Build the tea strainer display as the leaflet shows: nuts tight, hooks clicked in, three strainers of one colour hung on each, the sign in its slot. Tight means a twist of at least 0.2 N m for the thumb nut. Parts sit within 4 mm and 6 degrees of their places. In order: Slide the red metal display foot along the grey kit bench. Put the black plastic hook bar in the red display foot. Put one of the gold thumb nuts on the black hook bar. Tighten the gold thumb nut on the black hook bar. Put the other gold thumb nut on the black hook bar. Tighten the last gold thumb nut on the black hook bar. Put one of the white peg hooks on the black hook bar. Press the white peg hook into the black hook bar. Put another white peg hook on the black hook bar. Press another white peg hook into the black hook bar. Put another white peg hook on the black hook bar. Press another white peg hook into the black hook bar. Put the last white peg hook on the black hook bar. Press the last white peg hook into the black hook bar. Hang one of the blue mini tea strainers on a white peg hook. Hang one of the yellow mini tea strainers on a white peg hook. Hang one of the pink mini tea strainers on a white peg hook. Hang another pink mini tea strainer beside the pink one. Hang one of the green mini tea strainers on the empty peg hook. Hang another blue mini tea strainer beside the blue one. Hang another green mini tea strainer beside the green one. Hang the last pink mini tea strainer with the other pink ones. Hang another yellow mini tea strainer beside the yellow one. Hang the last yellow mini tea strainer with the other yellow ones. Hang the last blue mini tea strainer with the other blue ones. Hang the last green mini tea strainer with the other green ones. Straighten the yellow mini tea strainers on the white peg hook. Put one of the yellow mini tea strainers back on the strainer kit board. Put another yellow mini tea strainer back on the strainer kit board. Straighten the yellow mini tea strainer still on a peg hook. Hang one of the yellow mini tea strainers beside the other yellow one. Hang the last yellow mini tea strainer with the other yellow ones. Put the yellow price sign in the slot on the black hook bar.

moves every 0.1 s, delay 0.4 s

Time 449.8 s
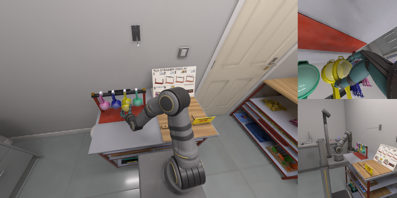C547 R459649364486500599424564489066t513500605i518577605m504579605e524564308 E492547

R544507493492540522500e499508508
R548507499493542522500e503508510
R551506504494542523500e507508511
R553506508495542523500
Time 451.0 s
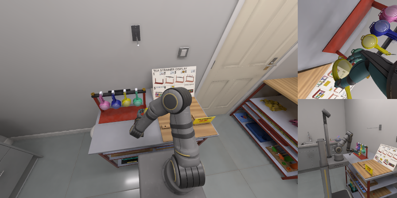C547 R500655359571537559432514572066t513500605i518577605m504579605e527566311 E492547

R548506541503538529500
R548505542504538529500
R547504542505538528500e529514509
R544504542506539528500
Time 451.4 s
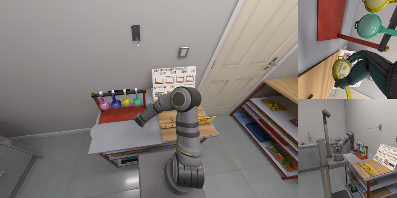C547 R515657368575560528467496594066t513500605i518577605m504579605e535566313 E492547

R539503540508539527500
R532501538509539527500
R519498535510539526500
R506497533510538525500
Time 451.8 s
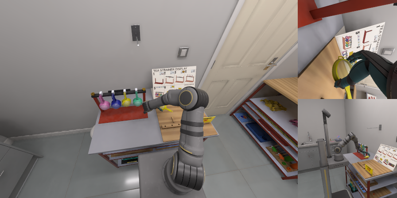C547 R530660380559581502511489599066t513500605i518577605m504579605e544569315 E492547

R490499530510537524500
R479505527510533522500
R479516519508524516500
R485527511505514510500
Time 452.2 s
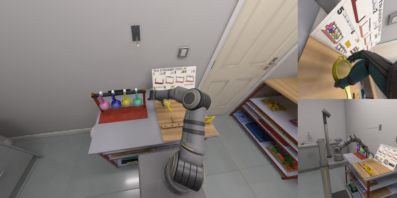C547 R538661392531595491555490583066t513500605i518577605m504579605e550576318 E492547

R493532505
R497529502
R499520501501500500500i499493501
hold
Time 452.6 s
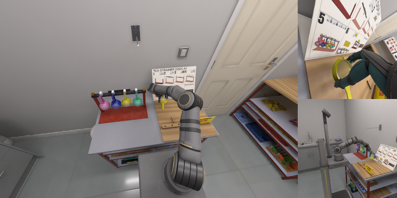C547 R532663400506600494581499559066t513500605i518577605m504579605e548584324 E492547

hold
hold
R501500499
hold
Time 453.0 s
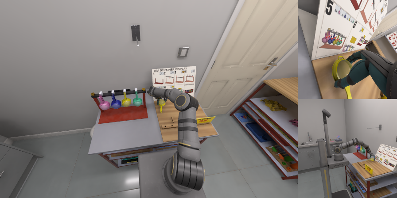C547 R530672401504600495582500557066t513500605i518577605m504579605e546590326 E492547

hold
hold
R501505500501500500500
R501511500502499500500
R501515500
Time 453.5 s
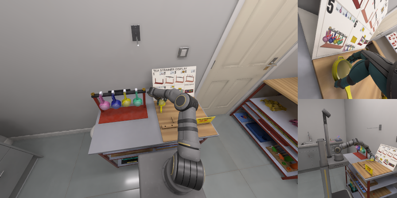C547 R530673401504600495582500557065t513500605i517577606m504579605e546590326 E492547

R501515500
R501510499501500500500
hold
hold
hold
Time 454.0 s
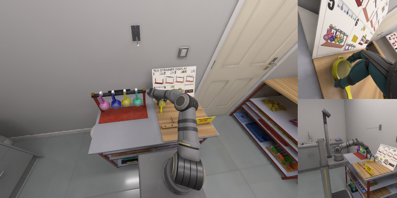C547 R531675401504600497582499557065t513500605i517577606m504579605e546591327 E492547

hold
Rt500505500i500497500m500498500
Rt499500500i500500501m500500501
Rt500499500i500501500m500501500
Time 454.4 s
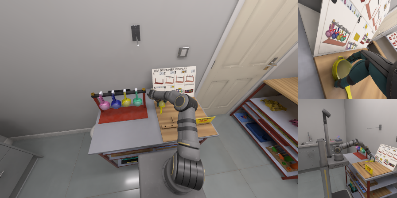C547 R531678401504600498582498557065t513500605i517577606m504579605e546592327 E492547

Rt500498500i500502500m500502500
Ri500502500m500502500
Rt500497501i500503500m500503500
Rt500496500i500505500m500505500
Rt500496500
